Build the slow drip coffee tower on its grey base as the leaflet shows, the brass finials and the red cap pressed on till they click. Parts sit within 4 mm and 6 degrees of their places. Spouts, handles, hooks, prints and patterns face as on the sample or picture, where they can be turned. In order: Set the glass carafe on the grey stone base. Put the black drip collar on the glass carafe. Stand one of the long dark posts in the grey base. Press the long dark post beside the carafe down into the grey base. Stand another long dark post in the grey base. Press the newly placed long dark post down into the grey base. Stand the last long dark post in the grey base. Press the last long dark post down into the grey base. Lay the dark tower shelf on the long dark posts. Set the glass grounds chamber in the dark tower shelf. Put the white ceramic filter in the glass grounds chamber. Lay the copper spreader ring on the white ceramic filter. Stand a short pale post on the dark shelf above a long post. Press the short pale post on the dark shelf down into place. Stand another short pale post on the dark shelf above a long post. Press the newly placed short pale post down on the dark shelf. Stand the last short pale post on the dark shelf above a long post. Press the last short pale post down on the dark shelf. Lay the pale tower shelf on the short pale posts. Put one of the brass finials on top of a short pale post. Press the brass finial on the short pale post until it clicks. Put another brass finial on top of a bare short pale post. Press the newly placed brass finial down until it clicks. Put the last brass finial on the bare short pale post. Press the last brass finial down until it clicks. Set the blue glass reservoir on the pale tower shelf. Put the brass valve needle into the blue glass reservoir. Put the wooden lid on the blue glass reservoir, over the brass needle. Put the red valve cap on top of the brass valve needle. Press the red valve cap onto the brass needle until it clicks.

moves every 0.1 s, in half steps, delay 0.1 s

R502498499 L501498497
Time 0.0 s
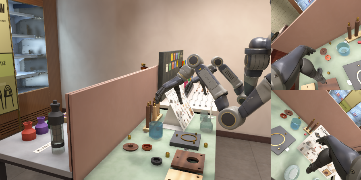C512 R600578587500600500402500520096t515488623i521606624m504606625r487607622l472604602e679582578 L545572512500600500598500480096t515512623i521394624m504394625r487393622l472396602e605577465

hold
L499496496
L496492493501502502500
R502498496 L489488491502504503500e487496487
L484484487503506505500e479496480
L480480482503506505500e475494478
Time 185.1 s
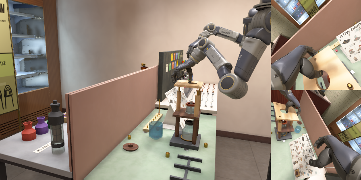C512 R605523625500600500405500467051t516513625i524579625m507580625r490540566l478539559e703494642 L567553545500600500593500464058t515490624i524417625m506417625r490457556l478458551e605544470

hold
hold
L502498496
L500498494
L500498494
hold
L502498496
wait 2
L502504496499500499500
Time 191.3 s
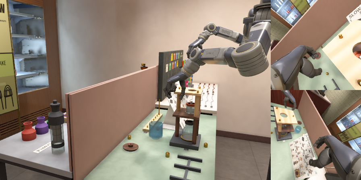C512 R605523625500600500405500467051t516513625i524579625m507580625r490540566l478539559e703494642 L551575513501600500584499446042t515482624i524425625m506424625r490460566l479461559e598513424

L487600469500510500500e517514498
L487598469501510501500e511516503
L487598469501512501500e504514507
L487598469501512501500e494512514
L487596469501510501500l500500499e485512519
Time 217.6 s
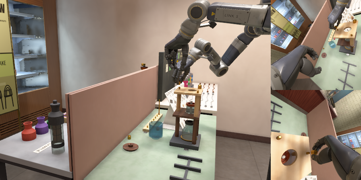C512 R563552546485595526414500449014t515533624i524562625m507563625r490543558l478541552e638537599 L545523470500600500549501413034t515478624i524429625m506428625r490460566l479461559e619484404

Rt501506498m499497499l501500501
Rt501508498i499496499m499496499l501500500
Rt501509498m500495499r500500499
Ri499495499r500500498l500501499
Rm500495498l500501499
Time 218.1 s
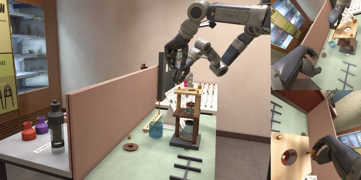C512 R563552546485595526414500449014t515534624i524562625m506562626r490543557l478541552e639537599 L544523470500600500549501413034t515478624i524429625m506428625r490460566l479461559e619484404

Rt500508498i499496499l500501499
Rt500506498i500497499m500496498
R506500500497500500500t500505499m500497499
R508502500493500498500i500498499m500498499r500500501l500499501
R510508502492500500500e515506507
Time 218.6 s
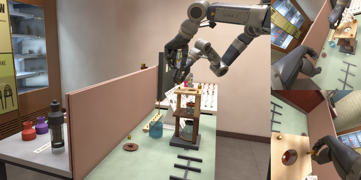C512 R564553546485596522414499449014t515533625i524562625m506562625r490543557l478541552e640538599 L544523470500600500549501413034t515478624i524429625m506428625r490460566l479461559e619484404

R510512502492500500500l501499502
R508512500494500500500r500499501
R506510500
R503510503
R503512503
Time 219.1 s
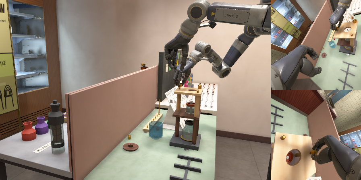C512 R564556546485597519414497449014t515533625i524562625m506562625r490542558l479541553e643540600 L544523470500600500549501413034t515478624i524429625m506428625r490460566l479461559e619484404

R503512500
R503510500
R504506502
hold
hold
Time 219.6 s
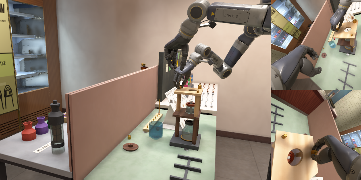C512 R565559546485597519414497449014t515533625i524562625m506563625r490542558l479541553e645541599 L544523470500600500549501413034t515478624i524429625m506428625r490460566l479461559e619484404

Rt501504499
Rt500502500i500499500m500499500
Rt500499500i500501500m500501500
Rt500498500i500502500m500502500
Rt500497500i500503500m500503500
Rt500496500i500504500m500504500
R501498501t500489500i500510500m500510500r500500502l500500502
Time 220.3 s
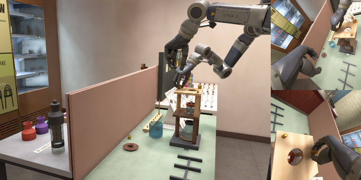C512 R565559546485597519414497449021t515530625i524565625m506566626r490542558l479541553e645541599 L544523470500600500549501413034t515478624i524429625m506428625r490460566l479461559e619484404

Rt500484500i500515500m500514500r500499505l500498503
Ri500512500l501498503
Rr500499505l501498503
Rr500500502l500500502
Rr500500502
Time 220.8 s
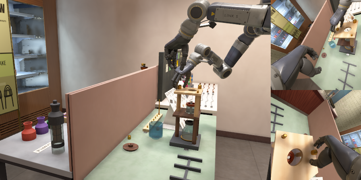C512 R564558546485597519414497449051t515514625i524580625m506580626r490540565l479538558e645541599 L544523470500600500549501413034t515478624i524429625m506428625r490460566l479461559e619484404

Rl500500501
Rr500500501l500500502
hold
R504486502
R503468500
R494456497
R486452491
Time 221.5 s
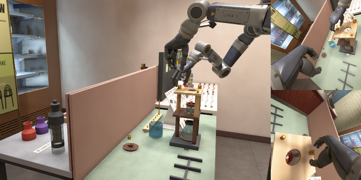C512 R564553545485597519414497449051t515514625i524580625m506580626r490540566l478539560e641538600 L544523470500600500549501413034t515478624i524429625m506428625r490460566l479461559e619484404

R479466490490500493500
R475486491481500485500
R475496494476498481500
R478500494475498482500
R485512495482500490500
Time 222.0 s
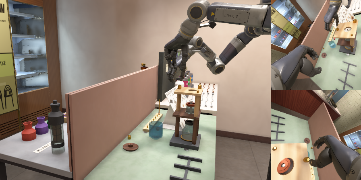C512 R557549542498600503414500449051t515514625i524580625m506580626r490540566l478539560e632533599 L544524470500600500549501413034t515478624i524429625m506428625r490460566l479461559e619484404

R493526496
R500528497
R503524500
R503520503
R503528503
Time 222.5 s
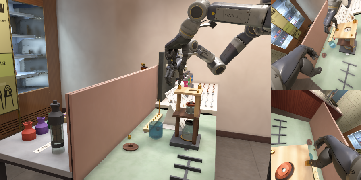C512 R556553541499600500414499449051t514513624i524580625m506580626r490540566l478539560e634534598 L545523470500600501549501413034t515478624i524429625m506428625r490460566l479461559e619484404

R503532503
Rt501501500
R503514503500500500500
R504496504
R507486504
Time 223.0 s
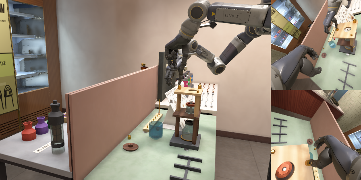C512 R556553541502600501414502449051t515514624i524580625m506580626r490540566l478539560e633534598 L544524470500600500549501413034t515478624i524429625m506428625r490460566l479461559e618484404

R514484506
R532490516e521508513
R549500525
R541522522
R521546513
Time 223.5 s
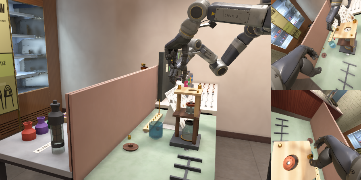C512 R563554545500600500414500449051t515514624i524580625m506580626r490540566l478539560e641538600 L545523470500600500549501413034t515478624i524429625m506428625r490460566l479461559e619484404

R507538504
R501516501
hold
R504498502
Rt500502500i500498500m500497500
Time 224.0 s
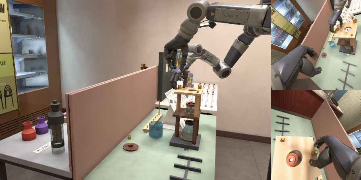C512 R564559546500600500414500449051t515514624i524580625m506580626r490540566l478539560e644540600 L544524470500600501549501413034t515478624i524429625m506428625r490460566l479461559e619484404

Rt500511500i500489500m500489500
Rt500512500i500488500m500488500
Rt500511500i499488500m500487500
Rt500510500i499490500m500494500
Rt500502500i500495500m500494500
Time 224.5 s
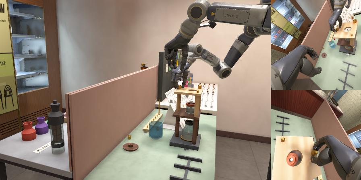C512 R564559546500600500414500449022t515528624i524565625m506565626r490540566l478539560e644540600 L544523470500600500549501413034t515478624i524429625m506428625r490460566l479461559e619484404

Rt500503500i500496500
Rt500500499i500499500m500498500
Rt500502500i500499500m500499499r500500499l501501499
Ri500499500m500499499l501501498
Rr500500498
R503496500t500502500i500499500
R503494500i500499500m500498500l500500499
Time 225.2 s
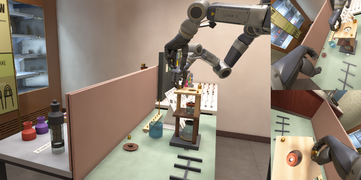C512 R564559546500600500414500449016t515530624i524561625m506562625r490541564l479540558e644540600 L544523470500600500549501413034t515478624i524429625m506428625r490460566l479461559e619484404

R501492501i500498500
R501490501t500502499
Rt500503499m500498499
hold
R504496502
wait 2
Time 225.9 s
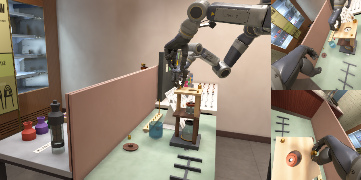C512 R564558546500600500414500449015t515530624i524560625m506561625r490540564l479540557e643540600 L544523470500600500549501413034t515478624i524429625m506428625r490460566l479461559e619484404

Ri500498499
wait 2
Rt500502500i500499500m500499500 L495504513499504501500t500505500i500495500m500495500
R504492502t500501500i499500500m500499500 L488510528500508506500
R501478501t500499500i500501500m500501500 L476516548498512510500e460510513
R503464503t500497500i500503500m500503500 L466522563497518514500e443510521
R507450507t500494500i500508500m500506500 L459528573497520517500e434518530
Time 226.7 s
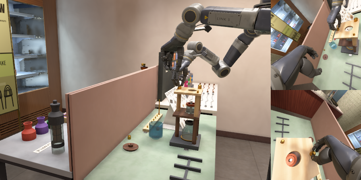C512 R564552546500600500414500449019t515529625i524562626m506563626r490540564l479540557e641538600 L537528482492600499538502407044t515483624i524424625m506423625r490460566l479461559e610486407

R512442519t500492500i500511500m500509500r500500501l500500501 L454532580498522518500e430520537
R526450547500504500500r500500502l500500502 L453532584500524520500e430520542
R544468577500506500500t500497500 L453532581500524520500
R550478593500506500500i500501500 L454530582500522520500
R553484596500506500500 L456530584500522520500
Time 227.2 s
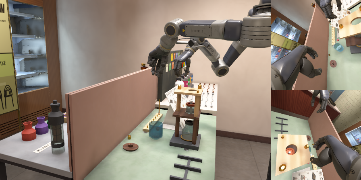C512 R571542561499600500412499452035t515522625i524572625m506571626r490540565l479540559e646539606 L523537502476597502518506402044t515483624i524424625m506423625r490460566l479461559e591492419

R553488596500506497500e556512518 L454532582497522520500e442520561
R552490597500506497500e553508515 L452534580497522520500e446518565
R552488597501506499500e551508512 L452534580500524520500e452524571
R552486595501506499500e542506512 L453534578500524520500e456526575
R552480595500506500500e534500515 L453534578500522520500e460526580
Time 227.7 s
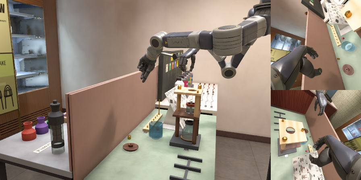C512 R585538588499600500409500458035t515522625i524572625m506571626r490540565l479540559e661542609 L509547525460591507494505400044t515483624i524424625m506423625r490460566l479461559e577498438

R550476593500506500500e528494520 L453536578498522518500e466526586
R549468592501508499500 L454536574498522518500e471524588
R546458589500508497500e519472549 L460536568498520518500e478522587
R545452582499506499500e530456569 L468534556498516516500e486518577
R541448574500506500500e542446576 L476530542500512511500e491514563
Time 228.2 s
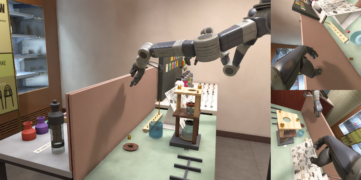C512 R599527615500600500407500464035t515522625i524572625m506571626r490540565l479540559e669537620 L495558546448584515473500404044t515483624i524424625m506423625r490460566l479461559e569504461

R535452560e544442569 L487524521501508507500
R529458545500504500500e538446555 L497518506
R519470529e529460536 L503510497
R510480516500502500500e515474522
R504490507e505486511
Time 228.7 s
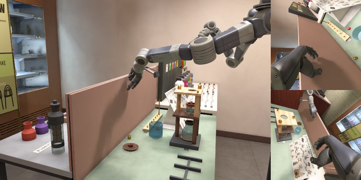C512 R605519625500600500406499467035t515522625i524572625m506571626r490540565l479540559e679525632 L494562548446583516471500404044t515483624i524424625m506423625r490460566l479461559e569507467

hold
L501498499
hold
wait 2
R502500496 L502498496
R502500496 L502496496
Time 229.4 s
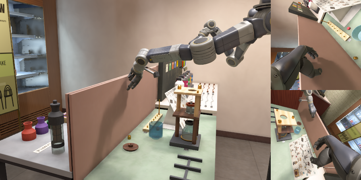C512 R605518625500600500406500467035t515522625i524572625m506571626r490540565l479540559e679524633 L494562548446583516471500404044t515483624i524424625m506423625r490460566l479461559e569507466

hold
hold
hold
R503500497 L501500499
R503506497e497506500 L501506499e500508506
R501516499e496516501 L503516497e498518504
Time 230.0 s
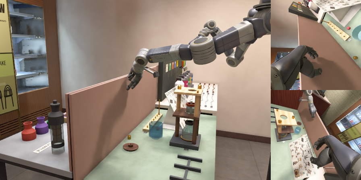C512 R605519625500600500406500467035t515522625i524572625m506571626r490540565l479540559e679525633 L494562548446583516471500404044t515483624i524424625m506423625r490460566l479461559e569507467

R501524499e497524503 L503524497e500526503
R501532499e497532503 L501532499e498532504
R503540497e497538500 L501538499e498540504
R503546497e499544499 L501546499e500546506
R501552499e500548494 L504552499e501548507
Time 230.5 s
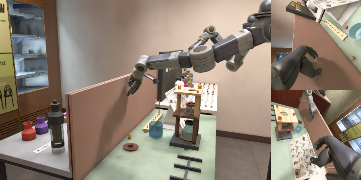C512 R605530625500600500406500467035t515522625i524572625m506571626r490540565l479540559e680535632 L494573548446583516471500404044t515483624i524424625m506423625r490460566l479461559e569517467

R501548499e499546496 L504548499e501546507
R501540499e497540500 L503540497e500542506
R503538497e499538501 L503538497e500540506
R503536497e497536503 L503536497e498538504
R501538499e496538501 L501538499e498538504
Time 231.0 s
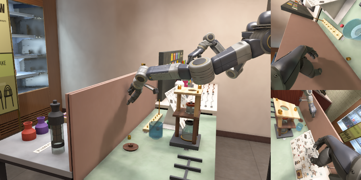C512 R605543625500600500406500467035t515522625i524572625m506571626r490540565l479540559e680547632 L494586548446583516471500404044t515483624i524424625m506423625r490460566l479461559e570529467

R501540499e497540500 L501540499e500540506
R501538499e499538501 L501538499e500540506
R501536499e497536503 L503536497e500538503
R501538499e497538500 L503538497e500540503
R503538497e497538500 L501536499e498540504
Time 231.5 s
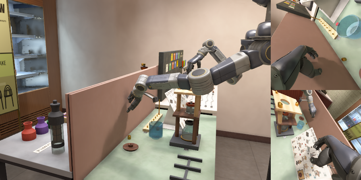C512 R605553625500600500406500467035t515522625i524572625m506571626r490540565l479540559e680559632 L494596548446583516471500404044t515483624i524424625m506423625r490460566l479461559e570541467

R503540497e499540501 L501538499e500540506
R501538499e497538503 L501538499e498540504
R501538499e497538503 L503538497e500540503
R501538499e497538500 L501538499e500540503
R501538499e497540500 L501538499e500540506
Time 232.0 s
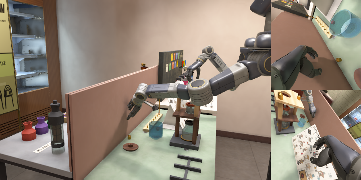C512 R605565625500600500406500467035t515522625i524572625m506571626r490540565l479540559e680570632 L494608548446583516471500404044t515483624i524424625m506423625r490460566l479461559e570552467

R501538499e497538500 L503538500e498540504
R503538497e497538503 L503536497e500540503
R503540497e499540501 L503540497e500542503
R501540499e499540501 L501540499e498540504
R501540499e497540500 L501540499e498540504
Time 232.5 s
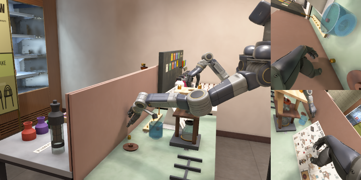C512 R605576625500600500406500467035t515522625i524572625m506571626r490540565l479540559e680581632 L494619548446583516471500404044t515483624i524424625m506423625r490460566l479461559e570563467

R501538499e496538501 L501536499e500540503
R501536499e496536504 L501534499e500540503
R501530499e496532507 L501530499e497536500
R501520499e496524507 L501522499e497528500
R501512499e496514504 L501512499e499516501
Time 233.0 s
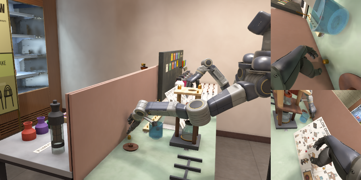C512 R605585625500600500406500467035t515522625i524572625m506571626r490540565l479540559e679591633 L494629548446583516471500404044t515483624i524424625m506423625r490460566l479461559e569573467

Le500504503
hold
hold
hold
hold
hold
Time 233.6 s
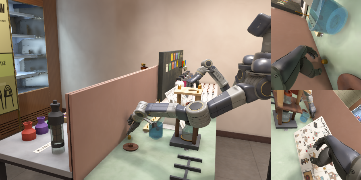C512 R605586625500600500406500467035t515522625i524572625m506571626r490540565l479540559e679592633 L494629548446583516471500404044t515483624i524424625m506423625r490460566l479461559e569574467

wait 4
L501500499
hold
hold
hold
L501510499t500494500i500505500m500504500
L501520501
L501526501m500504500
L501530499t500496500i500505500m500504500
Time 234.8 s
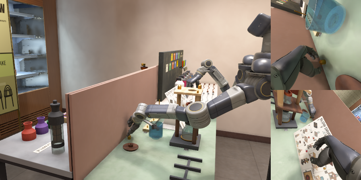C512 R605586625500600500406500467035t515522625i524572625m506571626r490540565l479540559e679592633 L493633548446583516471500404034t515477624i524428625m506427625r490460566l479461559e570576469

L503526497m500504500
L501516499i500501500m500501500
L501506499t501487497i499505499m500506499r500500498l500500499
Lt500496499i500502500m500502500r499500500l500499500
Lt501490498i500506499m500505499r500500498l500499498
